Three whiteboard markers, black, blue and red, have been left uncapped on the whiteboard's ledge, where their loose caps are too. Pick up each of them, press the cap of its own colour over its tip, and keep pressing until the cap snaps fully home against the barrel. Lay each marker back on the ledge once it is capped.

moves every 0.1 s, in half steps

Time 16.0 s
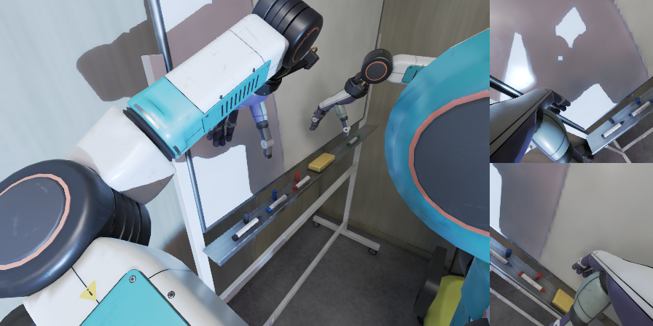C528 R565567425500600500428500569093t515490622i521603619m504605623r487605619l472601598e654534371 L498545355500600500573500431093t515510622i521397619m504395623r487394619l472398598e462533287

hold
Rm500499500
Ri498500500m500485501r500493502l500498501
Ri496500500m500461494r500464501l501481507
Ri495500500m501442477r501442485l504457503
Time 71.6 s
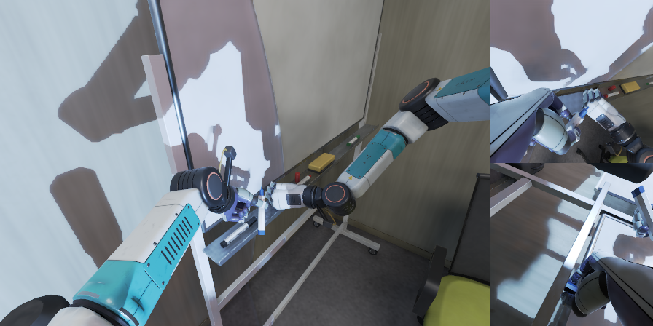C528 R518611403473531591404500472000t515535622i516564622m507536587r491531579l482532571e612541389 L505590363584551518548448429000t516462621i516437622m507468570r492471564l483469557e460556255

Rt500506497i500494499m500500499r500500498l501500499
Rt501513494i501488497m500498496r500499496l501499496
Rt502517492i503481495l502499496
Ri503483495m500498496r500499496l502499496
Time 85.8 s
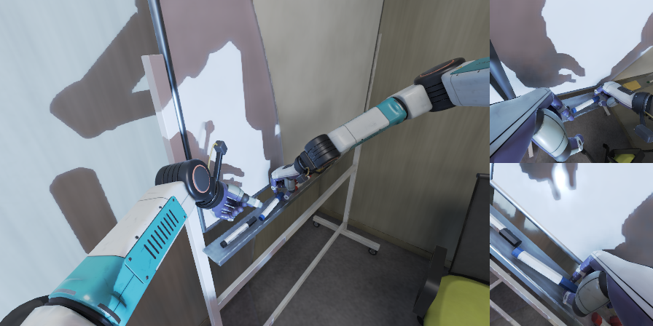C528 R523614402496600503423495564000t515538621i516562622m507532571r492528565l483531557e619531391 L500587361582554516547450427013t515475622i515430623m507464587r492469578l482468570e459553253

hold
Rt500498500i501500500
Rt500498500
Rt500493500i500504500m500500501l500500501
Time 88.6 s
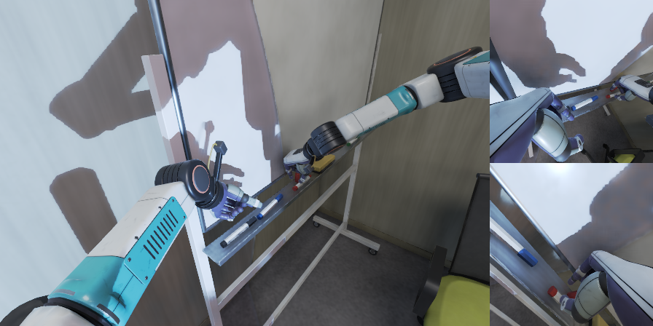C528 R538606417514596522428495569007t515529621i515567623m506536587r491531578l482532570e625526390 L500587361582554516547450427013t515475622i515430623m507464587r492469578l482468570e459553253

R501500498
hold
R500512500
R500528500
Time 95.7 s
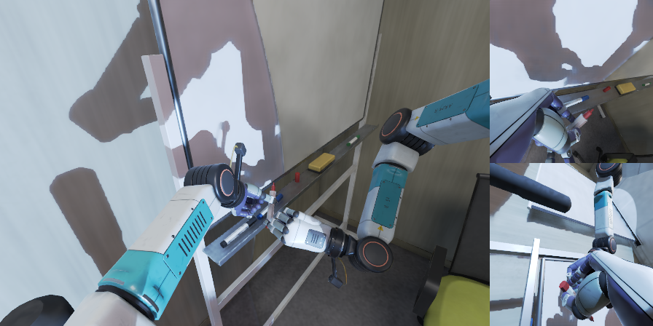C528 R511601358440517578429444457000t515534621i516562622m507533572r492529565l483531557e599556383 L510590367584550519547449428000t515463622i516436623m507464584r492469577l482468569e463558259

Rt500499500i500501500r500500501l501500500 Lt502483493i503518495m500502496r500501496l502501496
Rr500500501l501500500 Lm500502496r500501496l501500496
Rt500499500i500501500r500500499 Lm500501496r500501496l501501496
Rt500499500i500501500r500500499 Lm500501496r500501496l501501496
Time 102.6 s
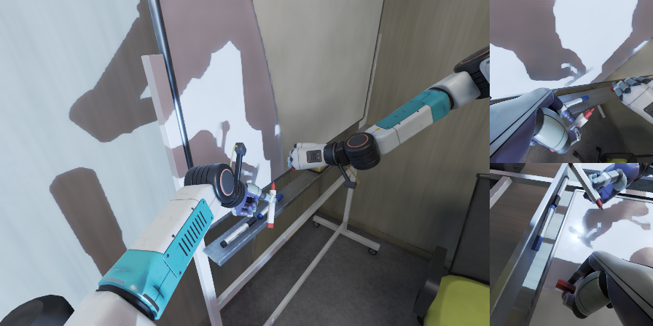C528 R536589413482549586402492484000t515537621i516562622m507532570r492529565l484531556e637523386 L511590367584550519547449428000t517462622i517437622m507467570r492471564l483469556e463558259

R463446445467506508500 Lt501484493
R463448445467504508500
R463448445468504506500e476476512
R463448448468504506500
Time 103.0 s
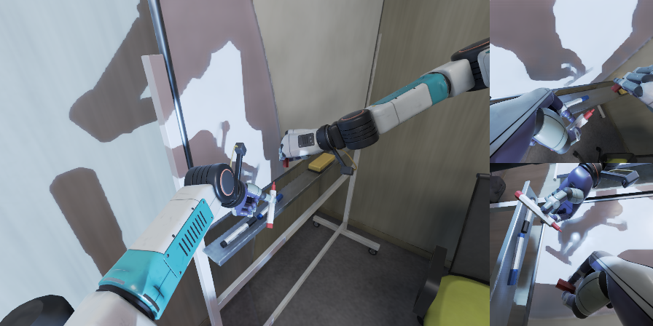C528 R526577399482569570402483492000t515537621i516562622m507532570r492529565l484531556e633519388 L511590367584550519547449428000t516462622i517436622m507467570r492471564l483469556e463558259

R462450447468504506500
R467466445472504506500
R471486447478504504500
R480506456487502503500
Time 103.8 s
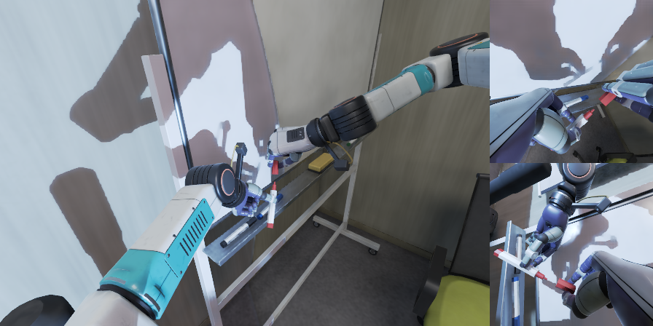C528 R517573383481582553403477500000t515537621i516562622m507532570r492529565l484531556e623518392 L511590367584551519547449428000t516462622i517436622m507467570r492471564l483469556e463558259

hold
hold
hold
R500510491502502501500
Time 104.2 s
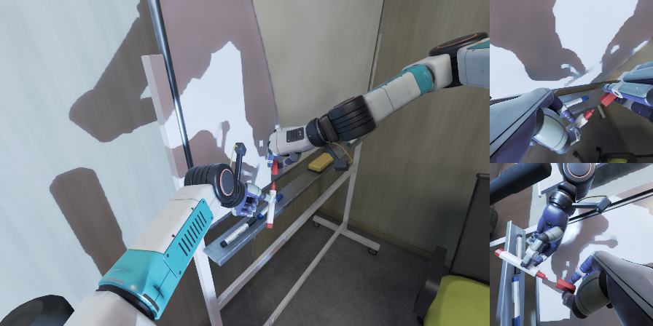C528 R517573383481583553403477500000t515537621i516562622m507532570r492529565l484531556e623518392 L510590367584550519547449428000t516462622i517436622m507467570r492471564l483469556e463558259

R498522486503502504500
R499524484501502503500
R498518486e483508503
R496514485e479504503
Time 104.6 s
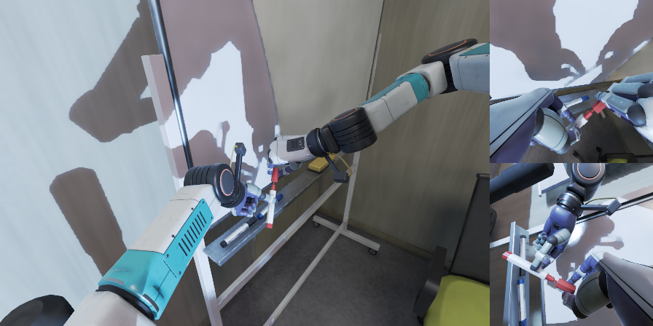C528 R516577380480582554403476501000t515537621i516562622m507532570r492529565l484531556e620521392 L510590367584551519547449428000t516462622i517436622m507467570r492471564l483469556e463558259

R496514487
R497516487 Lt503484493
R497514487
R497512487
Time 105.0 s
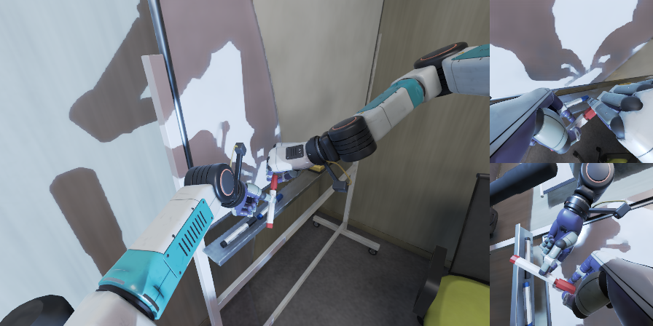C528 R516581377480582554403476501000t515537621i516562622m507532570r492529565l484531556e617523393 L511590367584551519547449428000t516462622i517436622m507467570r492471564l483469556e463558259

R496514487
R498510490
L501496503503500499500
R503498499 L501494503
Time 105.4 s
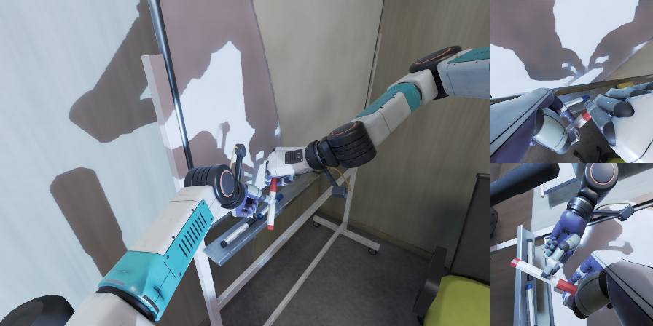C528 R515582376480582554403476501000t514537621i516562622m507532570r492529565l484531556e615524393 L511591367584550519547449428000t515462621i517436622m507467570r492471564l483469556e463558259

R504494502
Rt504514494m500501499
R502498501
hold
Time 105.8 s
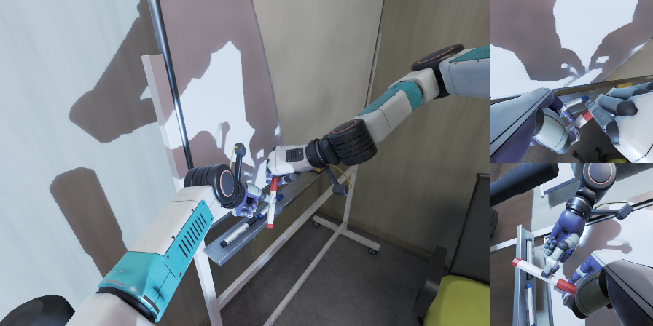C528 R515582376480582554403476501000t515537621i516562622m507532570r492529565l484531556e616524393 L510590367584550520547450428000t516462621i517436622m507467570r492471564l483469556e463558259

hold
Lt503488496i501514497
Lt501496499i500505499r500500499
Lt500501500i500499500r500500499
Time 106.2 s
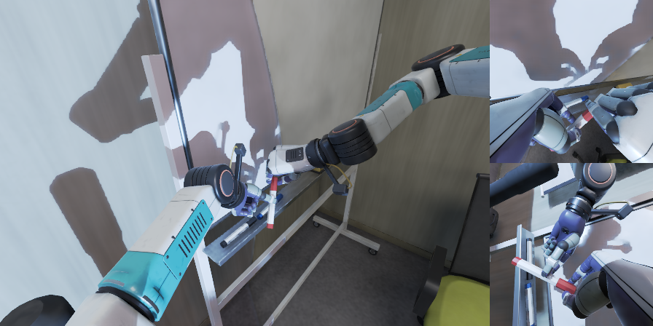C528 R515582376480582554403476501000t515537621i516562622m507533570r492529565l484531556e616524393 L510590367584550520547450427000t515464622i516437622m507467570r492471564l483469556e463558259

Lr499500500
Li501498500r499500500
Lt500500499r500500499
Lt500503500i500497500r500500499
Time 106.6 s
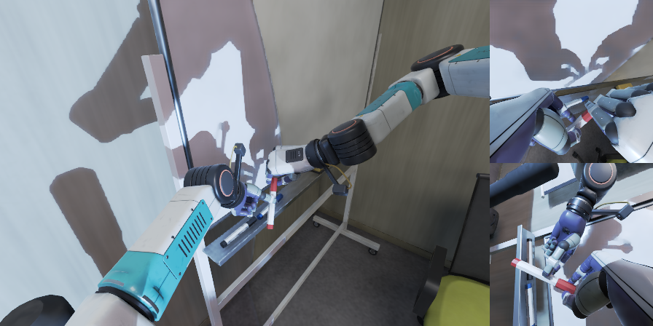C528 R515582376480582554403476501000t516537621i516562622m507533570r492529565l484531556e616524393 L510590367584550520547450428000t515464621i517434623m507467570r492471564l483469556e463558259

Lt500507500i499493500m500500505r500500503l500500503
R499498502 L500500500t500510500i499493500m500499510r500501505l500500508
Lt500508500i499495500m500499506r499498509l500500507
R504500502 L498498499i499498500m500498509r499498507l500499509
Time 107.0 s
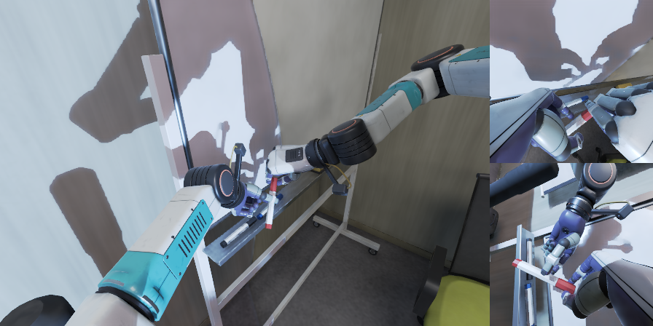C528 R515582376480582554403476501000t516537621i516562622m507533570r492529565l484531556e616524393 L510590367584550520547450427011t515473622i516427623m507467577r492472570l483470562e463558259

R521504508 L489490490m500498507r500499504
R536508518498502499500 L477482479i499501500m500498507r500499503l500499505
R541510530488508501500 L469474464499500502500i500502500r500499503l500498504e478476464
R541510539479514501500 L468468448i500503500m499499503l500499502
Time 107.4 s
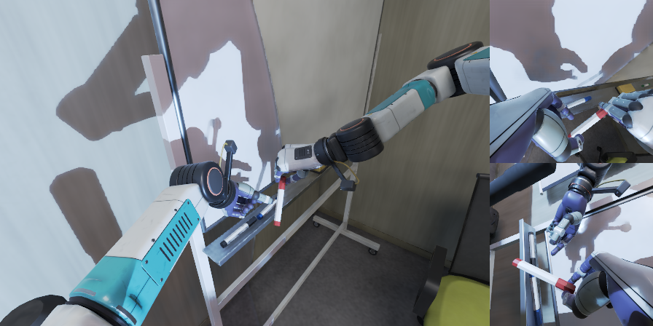C528 R523584381482585550403476507000t516537621i516562622m507533570r492529565l484531556e624523391 L505585362584551520547450428013t515474622i515428623m507465585r492469577l482468569e460555254

R535508542473516500500 L472468432498502504500l500499502
R528506541469518500500 L481470421498504504500
R526504542468520502500 L486472426498504504500
R526504542470520503500t501513495i502485496 L489478436496504503500l500500501
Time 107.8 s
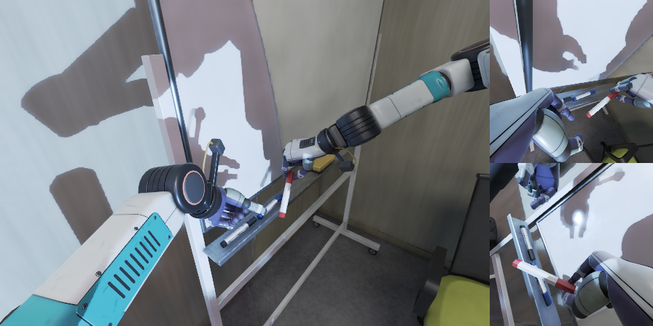C528 R529586390487594531406479526000t516537621i516562622m507533570r492529565l484531556e634520388 L501579346583553518548450428013t515474622i515430623m506464587r492469578l482468570e455550240

R528506543470520501500 L493484452
R529506544469520500500 L497488467499502502500
R530506547468520502500 L497494483
R531508549470520503500 L498498495
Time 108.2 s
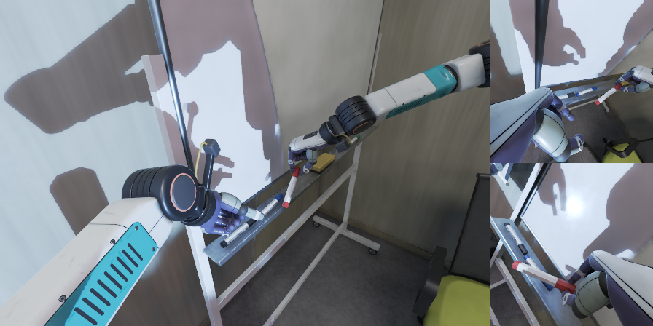C528 R536588399490599510411486544000t515537621i516562622m507533570r492529565l484531556e641518385 L499577340582555516548450428013t515474622i515430623m506464587r492469578l482468570e454547233

R536510554471520503500
R538510557470520505500
R546512568473520509500
R552518575474522512500
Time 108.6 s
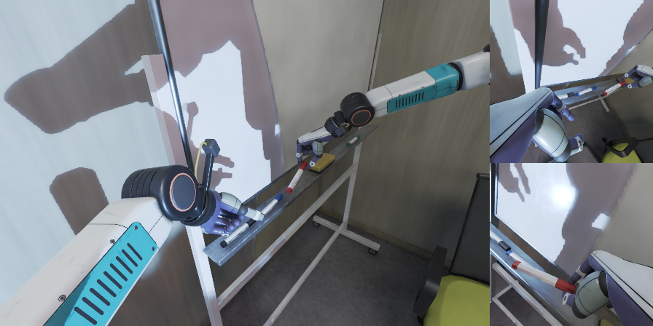C528 R545590412484598490420493559000t515537621i516562622m507533570r492529565l484531556e646517382 L500577340582554516547450428013t515474622i515430623m506464587r492469578l482468570e454547233

R549536576477520511500
R537552573483518512500
R515564555491512509500e470506519
R495570533496504503500e451512527
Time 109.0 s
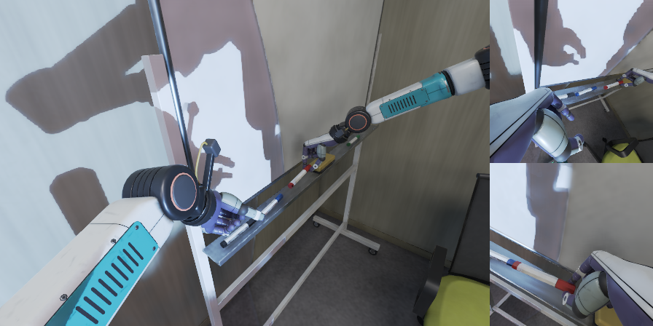C528 R551602426476595482427494568000t515537621i516562622m507533570r492529565l484531556e644518383 L500578340582554516547450428013t515474622i515430623m506464587r492469578l482468570e454547233

R487558516
R493550505
R499538502
R503530499
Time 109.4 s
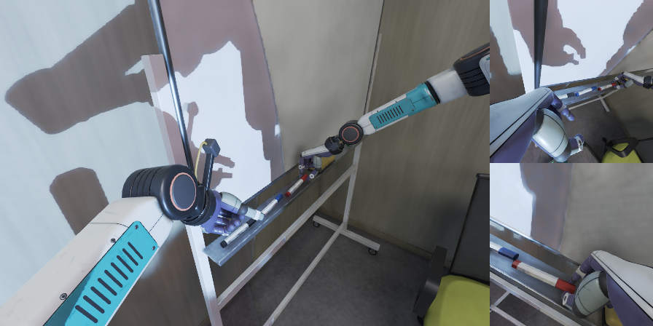C528 R550613427476595481427495568000t515537621i516562622m507533570r492529565l484531556e637522386 L500577340582554516547450427013t515474622i515430623m506464587r492469578l482468570e454547233

R501516498
L500500500
L500500500
R498504499 L500500500
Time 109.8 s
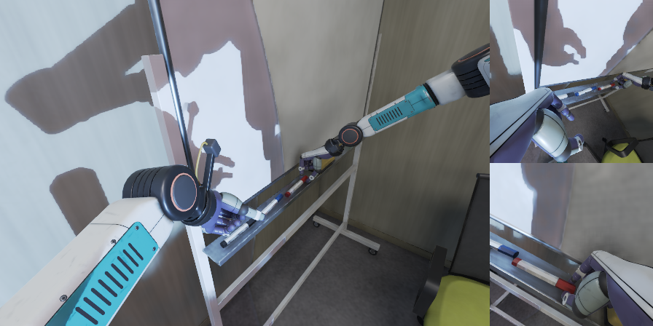C528 R549614427476595482427495568000t516537621i516562622m507533570r492529565l484531556e636522387 L500577340582554516547450428013t515474622i515430623m506464587r492469578l482468570e454548233

R500500500
hold
hold
R504500497
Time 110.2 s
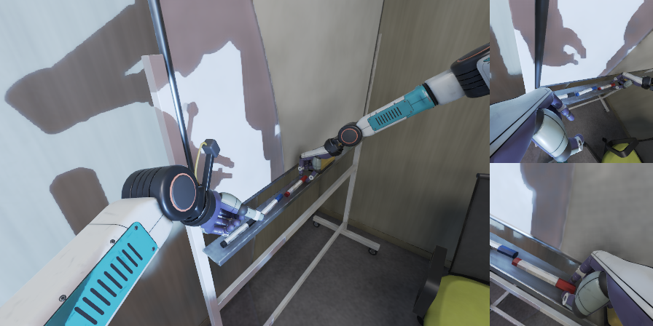C528 R549614428476595482427495568000t516537621i516562622m507533570r492529565l484531556e636522387 L500578340582554516547450428013t515474622i515430623m506464587r492469578l482468570e454548233

hold
Rt501509497i502490498
R500502500499500502500t500502499i500498499r500500499l500500501
R498502499t500499500i500501500r500500501l501500500
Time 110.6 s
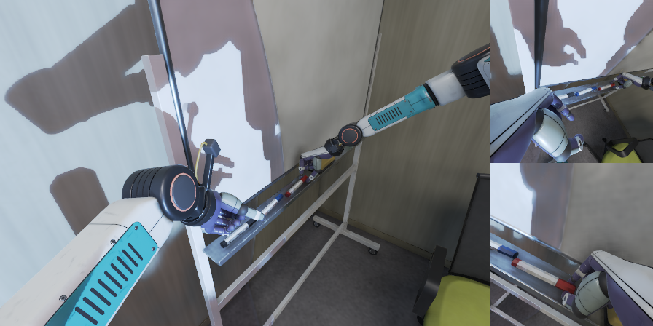C528 R549614428475595481427494568000t516536621i516564622m507533570r492529565l483531556e636523387 L500577340582554516547450427013t515474622i515430623m506464587r492469578l482468570e454548233

R498502499497500501500r500500499l501500500
Rt500498500r500500499l501500500
Ri501500500r500500499l499500500
R501500498t500496500i500502500
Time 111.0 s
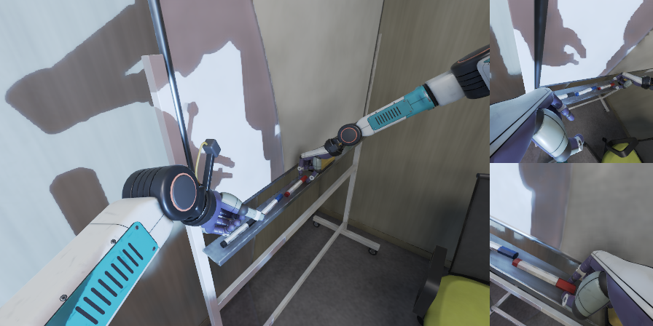C528 R549614428475595480427495568000t515535620i516565622m507533570r492529565l483531556e636523387 L500578340582554516547450427013t515474622i515430623m506464587r492469578l482468570e454548233

R501496498
R500490500t500496501l501500500
R500474500t500496501m500500503r500500503l500500502
R501456498t500495501i500501500m500500507r500501506l500500509
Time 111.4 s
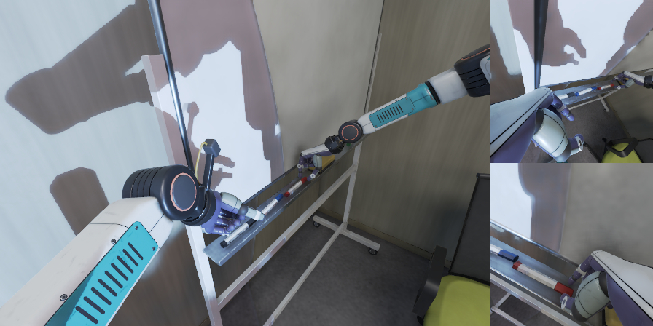C528 R549610427475595480427495568004t515531621i516567622m507533571r492529567l483530557e637522386 L500578340582554516547450427013t515474622i515430623m506464587r492469578l482468570e454548233

R503440495m499502511l500500508
R505430487t500494500i500504500m499501507r500501504
R511430465t500492500i499508500r500501503l499502508
R518436446t500490500i499509500m500501503r500501503
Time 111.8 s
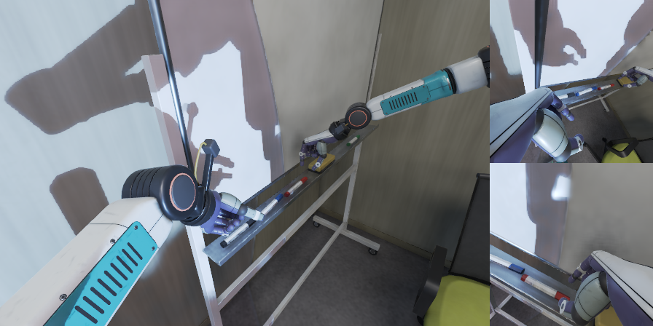C528 R551596422475595481427495568015t515523622i515573623m506534580r492530573l482531566e645518382 L500578340582554516547450428013t515474622i515430623m506464587r492469578l482468570e454548233

R523440431m500501503r499501503
R523448429500500500500m500501503r499501503
R519456436m500501503r499501503l501501502
R516464445m500501503
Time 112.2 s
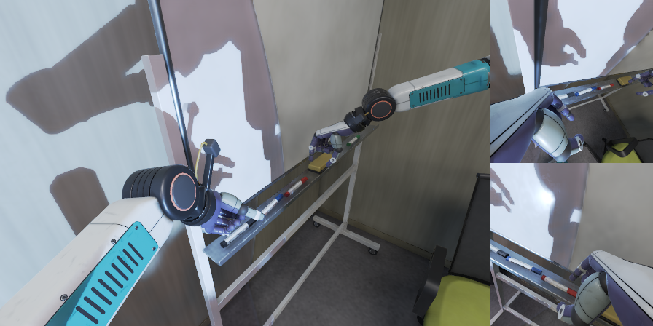C528 R555585408475595481427494568024t515517622i515577623m506535583r491531578l482532570e657515374 L500578340582554516547450427013t515474622i515430623m506464587r492469578l482468570e455548233

R513472457m500501503r500500501l501500501
R508482471m500501503
R505492487
R500498496
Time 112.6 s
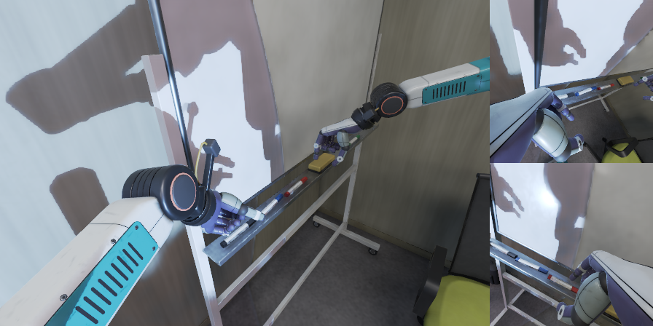C528 R557582403475595481427495568025t515517622i515577623m506536586r491531579l482532571e661515370 L500577340582554516547450427013t515474622i515430623m506464587r492469578l482468570e454548233

hold
hold
hold
hold
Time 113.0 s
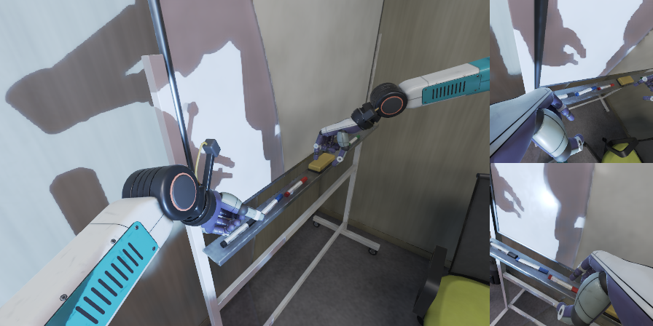C528 R557582403475595481427495568025t515517622i515577623m506536587r491531579l482532571e661515370 L500578340582554516547450427013t515474622i515430623m506464587r492469578l482468570e454548233

hold
hold
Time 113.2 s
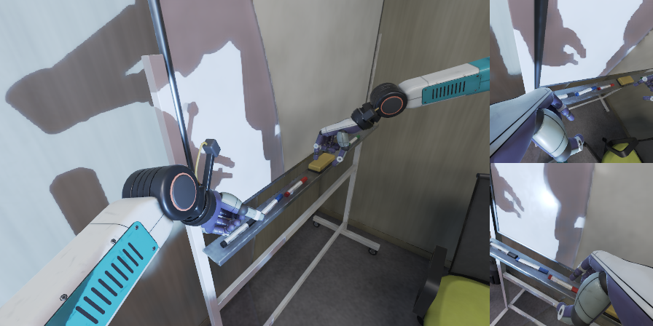C528 R557582403475595481427495568025t515517622i515577623m506536587r491531579l482532571e661515370 L500578340582554516547450427013t515474622i515430623m506464587r492469578l482468570e454548233

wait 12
R501498498
hold
hold
hold
hold
hold
hold
hold
hold
hold
hold
R500500500
done
